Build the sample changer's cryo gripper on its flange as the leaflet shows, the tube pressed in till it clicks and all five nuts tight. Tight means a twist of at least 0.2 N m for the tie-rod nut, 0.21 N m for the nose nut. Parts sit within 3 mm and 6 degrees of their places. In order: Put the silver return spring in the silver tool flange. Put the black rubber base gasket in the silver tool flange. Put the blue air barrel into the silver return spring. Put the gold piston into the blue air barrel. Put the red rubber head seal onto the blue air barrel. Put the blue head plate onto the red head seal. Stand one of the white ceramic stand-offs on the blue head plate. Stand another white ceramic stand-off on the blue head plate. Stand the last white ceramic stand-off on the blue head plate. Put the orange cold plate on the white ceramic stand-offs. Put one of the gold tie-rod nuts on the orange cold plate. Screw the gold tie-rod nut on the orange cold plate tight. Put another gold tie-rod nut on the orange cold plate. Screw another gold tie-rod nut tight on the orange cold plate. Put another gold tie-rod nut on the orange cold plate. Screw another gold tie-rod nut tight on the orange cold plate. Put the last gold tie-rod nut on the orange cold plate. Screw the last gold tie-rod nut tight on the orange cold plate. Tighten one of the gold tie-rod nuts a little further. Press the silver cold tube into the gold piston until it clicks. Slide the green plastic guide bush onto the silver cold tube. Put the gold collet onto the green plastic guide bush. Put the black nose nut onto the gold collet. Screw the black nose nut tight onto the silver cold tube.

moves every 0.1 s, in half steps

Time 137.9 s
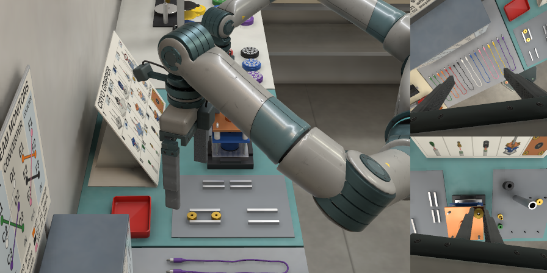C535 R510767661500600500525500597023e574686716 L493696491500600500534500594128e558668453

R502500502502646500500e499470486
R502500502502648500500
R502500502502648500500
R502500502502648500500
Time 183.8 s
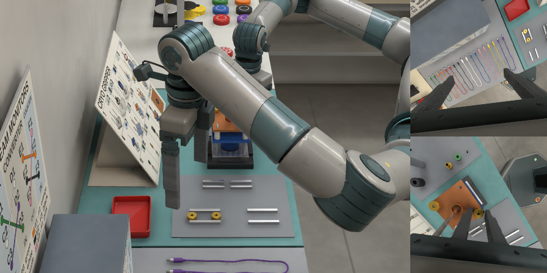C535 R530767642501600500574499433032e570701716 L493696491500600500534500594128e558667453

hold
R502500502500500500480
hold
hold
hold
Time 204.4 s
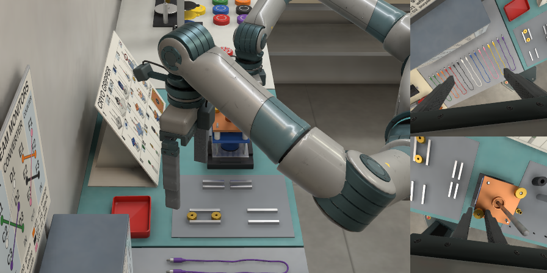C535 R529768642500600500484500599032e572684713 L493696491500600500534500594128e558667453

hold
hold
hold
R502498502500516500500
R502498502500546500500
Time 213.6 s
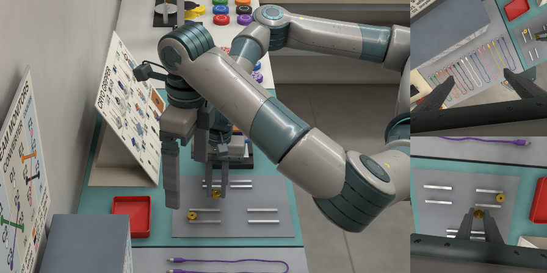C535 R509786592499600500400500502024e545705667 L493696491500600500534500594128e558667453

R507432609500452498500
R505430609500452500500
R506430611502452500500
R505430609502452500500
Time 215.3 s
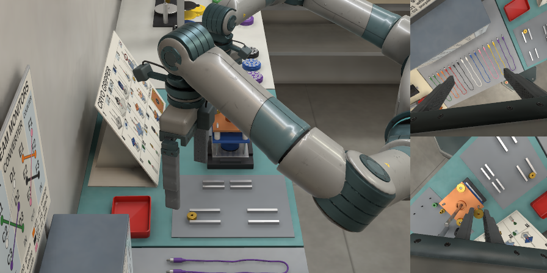C535 R510755641500600500426500433024e565690707 L493696491500600500534500594128e559667453

R504524501
R504534501
R504536499
R504532499
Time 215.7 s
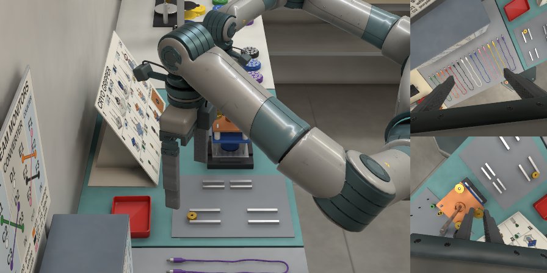C535 R510760641500600499425500433024e564693707 L493696491500600500534500594128e558667453

R504528499
R504522501
R502520502
R502518502
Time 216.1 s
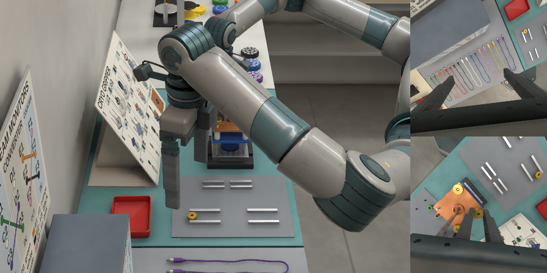C535 R510764641500600500426500433024e564696708 L493696491500600500534500594128e559667453

R502516502
R502510502
hold
R502502502
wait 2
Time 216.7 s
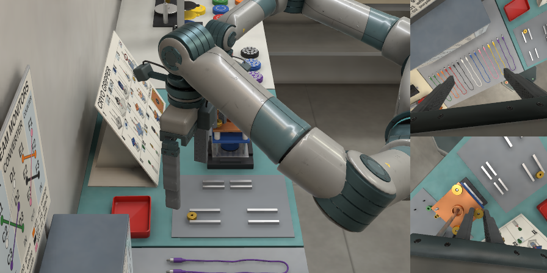C535 R510766641500600499426500433024e564697708 L493696491500600500534500594128e558667453

R502502502500530500500
R502502502500560500500e499492496
R502502502502596500500
R502502502502618500500
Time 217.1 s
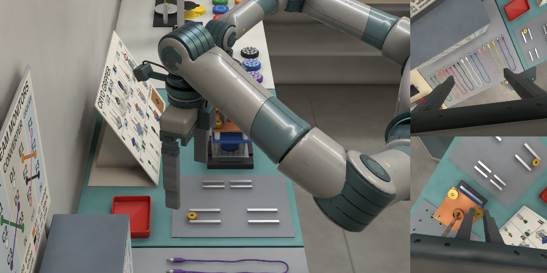C535 R510766641500600500411500455024e564696707 L493696491500600500534500594128e558667453

R502502502500632500500
R502502502500638500500e501480494
R502502502500640500500
R502502502500640500500
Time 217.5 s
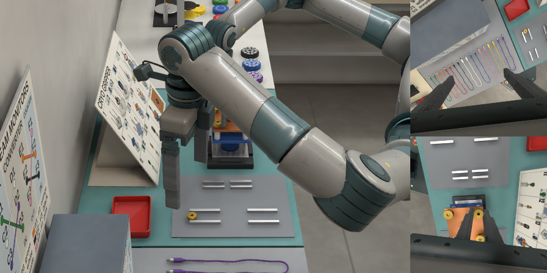C535 R510766641500600500404500528023e564692707 L493696491500600500534500594128e558667453

R502502502500642500500
R504502501500642500500
R504502501502642500500e500476490
R504502501502640500500
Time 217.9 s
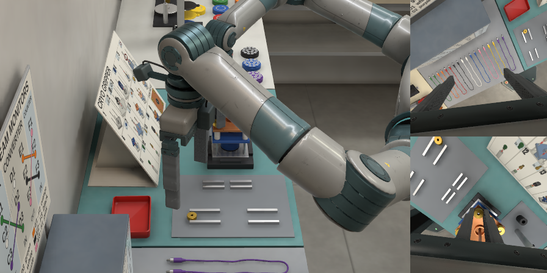C535 R510766641500600500453500588023e565689706 L493696491500600500534500594128e558667453

R504502501502640500500
R504502501500640500500
R504502501500640500500e499474486
R504502501500640500500
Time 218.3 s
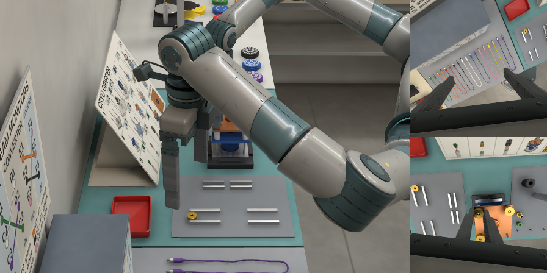C535 R510766641500600500529500596023e565685705 L493696491500600500534500594128e558667453

R504502501502640500500
R504502501502640500500
R504502501500642500500e498472480
R504502499500642500500
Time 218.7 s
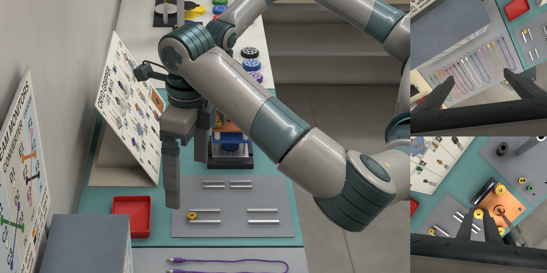C535 R510766642500600500588500547023e566680703 L493696491500600500534500594128e558667453

R504502499500640498500
R504502499500632498500
R504502499500596500500
R504502499500556500500
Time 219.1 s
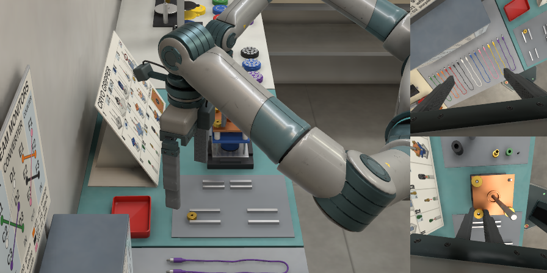C535 R510766642500600500597500476023e567675700 L493696491500600500534500594128e558667453

hold
hold
hold
hold
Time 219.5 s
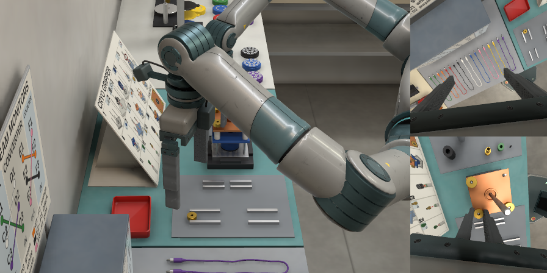C535 R510766642500600500594500467023e567674700 L493696491500600500534500594128e558667453

R502502500500468498510
R502502500500434498509e495516503
R502502500500398498500
R502498502500374500500
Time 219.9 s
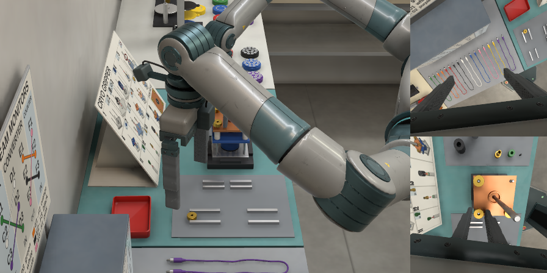C535 R510767641501600500600499495032e566676701 L493696491500600500534500594128e559667453

R504498501500362500500
R504498501498356500500
R502498502498354500500
R502498502498352500500
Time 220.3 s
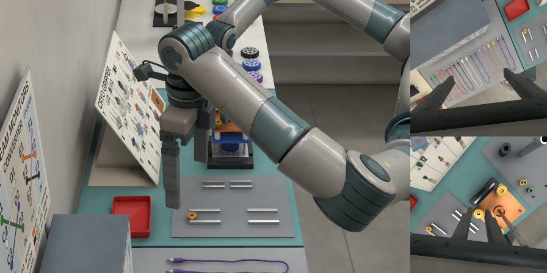C535 R510767641501600500573499568032e566682703 L493696491500600500534500594128e559667453

R502498502498352500500e496530509
R502498502500352500500
R502498502500352500500
R502498500498352500500
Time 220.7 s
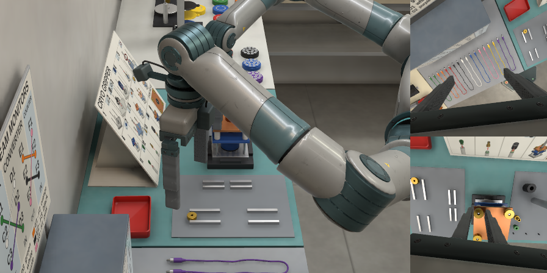C535 R510767641501600500499500600032e565686705 L493696491500600500534500594128e559668453

R502498502498354500500
R502500502498354500500e495526505
R502498502498352500500
R502498502500352500500
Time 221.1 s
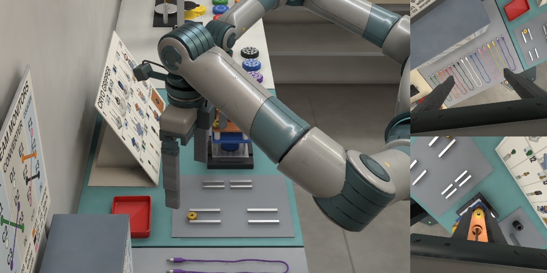C535 R510767641500600500425500566032e565691706 L493696491500600500534500594128e559667453

R502498500500352500500
R502498502500354500500
R502498502498352500500e497524503
R504498501498352500500
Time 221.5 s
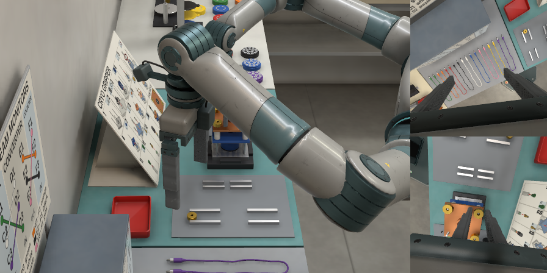C535 R510767641500600500400500499032e564695707 L493696491500600500534500594128e559667453

R504498501498352500500
R504498499500354500500
R502500502500354500500e496518499
R502498502500352500500
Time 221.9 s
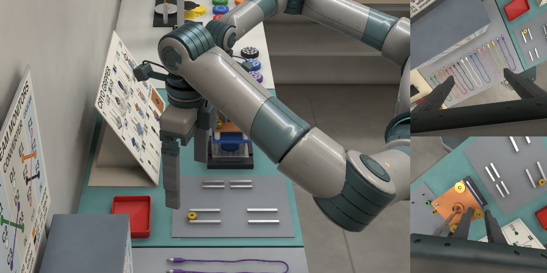C535 R510767641501600500434500425032e564698708 L493696491500600500534500594128e559667453

R502498502500352500500
R502498500500352500500
R502498502500352500500e495514497
R502498502500360500500
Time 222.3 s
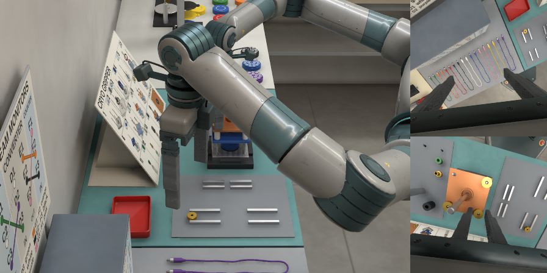C535 R510767641501600500511500401032e563701708 L493696491500600500534500594128e559667453

R502498502500400500500
R502498502500444500500
hold
hold
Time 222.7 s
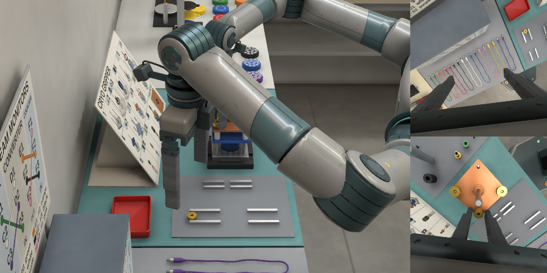C535 R510767641501600500561500421032e563701708 L493696491500600500534500594128e559667453

hold
hold
R504500499500500500480
hold
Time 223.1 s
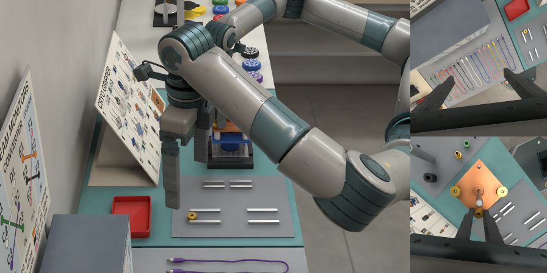C535 R510767641501600501562500421024e563701708 L493696491500600500534500594128e559667453

hold
hold
R502498502500516500500
R502498502500546500500
R502498502500582500500
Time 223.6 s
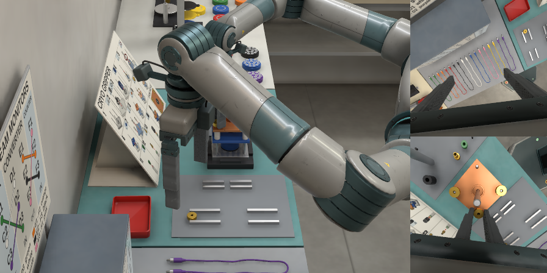C535 R510767641501600501555500416024e563701708 L493696491500600500534500594128e558667453

R502498502500614500500
R502498502500634502500e502488500
R502500502500642502500
R502500502500646500500e501478496
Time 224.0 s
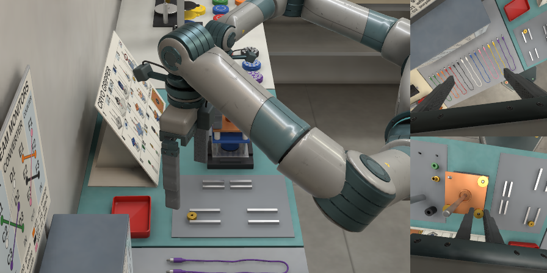C535 R510767641501600500489500401024e563700708 L493696491500600500534500594128e559667453

R502500502500646500500
R502500502500648500500
R502500502502648500500
R502500502502648500500
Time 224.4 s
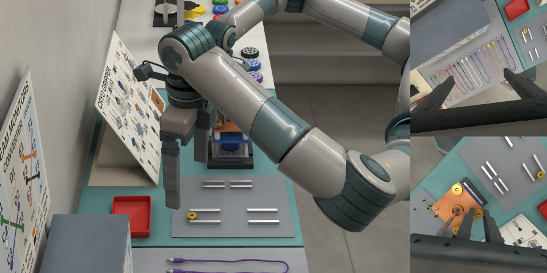C535 R510767641500600500419500441024e564696708 L493696491500600500534500594128e558667453

R502500502502648500500
R502500502500648500500e501478494
R502500502500648500500
R502500502500646500500
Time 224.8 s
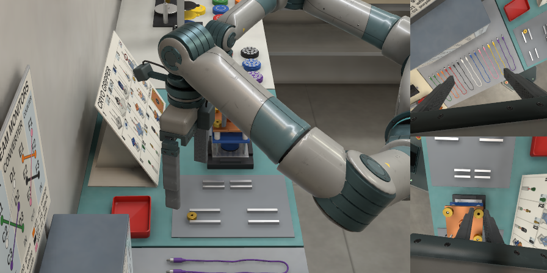C535 R510767641500600500402500521024e564693707 L493696491500600500534500594128e558667453

R502500502502646500500
R502500502502646500500
R502500502502648500500
R502500502500648500500e500476490
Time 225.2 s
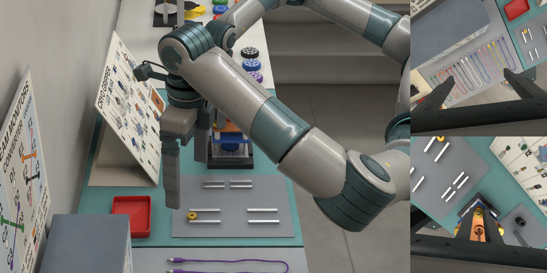C535 R510767641501600500449500586024e565690706 L493696491500600500534500594128e558667453

R502500502500648502500
R502500502500648502500
R504500501502648500500
R504500501502648500500
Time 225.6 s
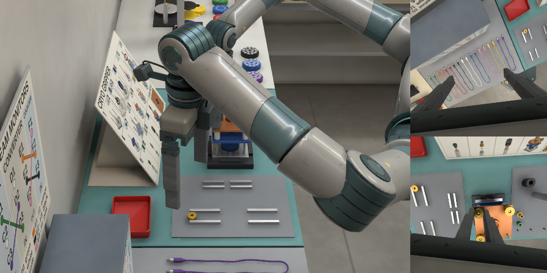C535 R510767641500600500530500595024e565685705 L493696491500600500534500594128e558667453

R504500501502648500500e500468482
R502500502502646500500
R502500502502646500500
R502500502502648500500
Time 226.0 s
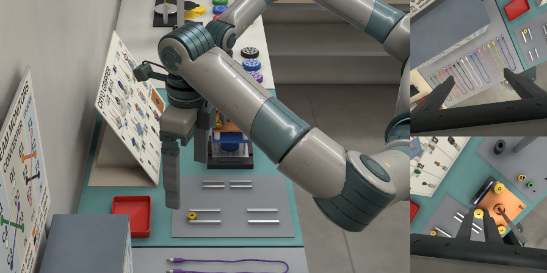C535 R510767641500600500591500542023e566680703 L493696491500600500534500594128e558668453

R502500502502648500500
R502500502502622500500
R502500502502578500500
hold
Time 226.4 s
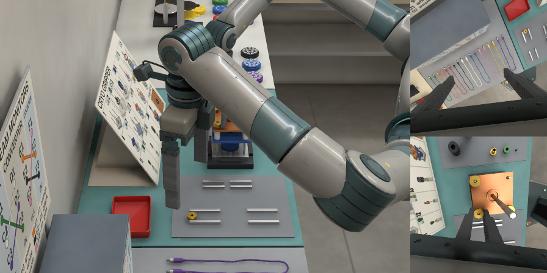C535 R510767641500600500596500473023e567675701 L493696491500600500534500594128e558667453

hold
hold
hold
R504500501500468500510
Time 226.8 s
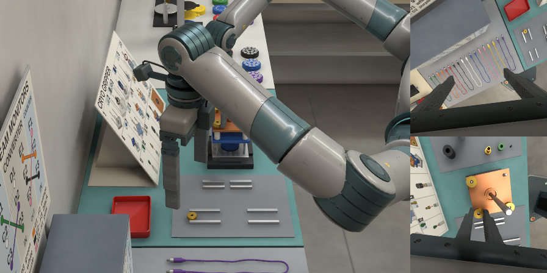C535 R510767641500600500594500467023e567675700 L493696491500600500534500594128e558667453

R504500501500434500509
R502498502500398500500e493524508
R502496502500374500500
R502496502500360500500
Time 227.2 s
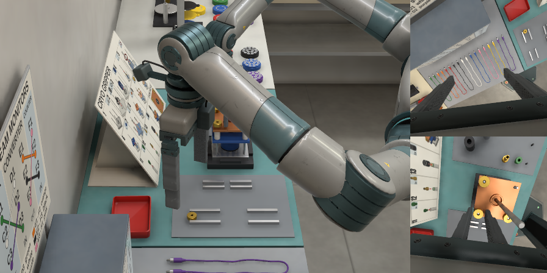C535 R510767641500600500600500504032e566678702 L493696491500600500534500594128e558667453

R502498502500356500500
R502500502500354500500
R500498502498354500500
R502498502498352500500e496528509
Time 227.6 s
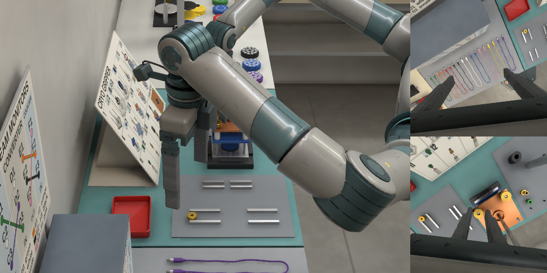C535 R510767641500600501565499576032e565684704 L493696491500600500534500594128e559667453

R502498500498352500500
R504498499500352500500
R502500502500354500500
R502498502500354500500
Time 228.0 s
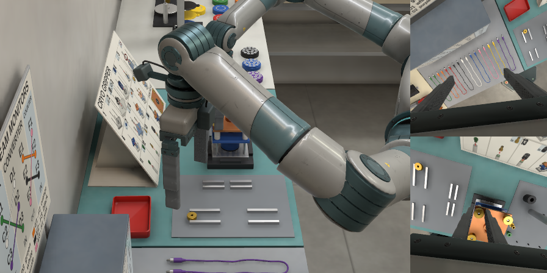C535 R510767641500600500477500597032e565688706 L493696491500600500534500594128e559667453

R502500502498354500500
R502498502498352500500e497524505
R502500502498352500500
R502498502500352500500
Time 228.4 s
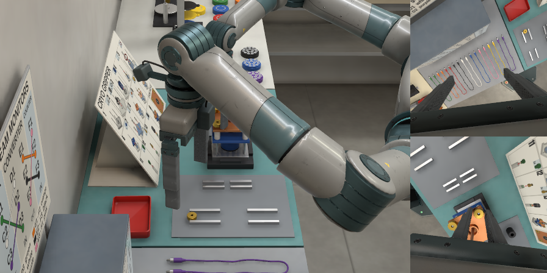C535 R510767641500600500413500549032e564692707 L493696491500600500534500594128e559668453

R502498502500352500500
R502498502500352500500
R502498502500354500500e496520501
R502498502498354500500
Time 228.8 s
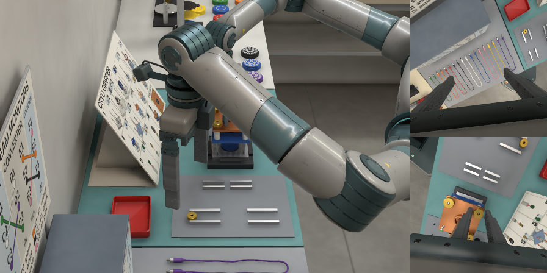C535 R510767641500600500403500478032e564696707 L493696491500600500534500594128e559668453

R504498499500352500500
R502500500500352500500
R502498500500352500500e496518499
R502500502500354500500
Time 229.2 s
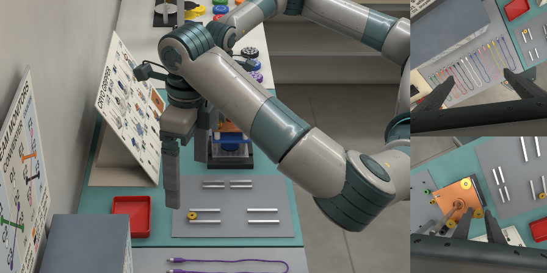C535 R510767641500600500451500413032e563699708 L493696491500600500534500594128e559667453

R502498502500354500500
R504498501500352500500
R502498502500360500500e495510495
R502498500500398500500
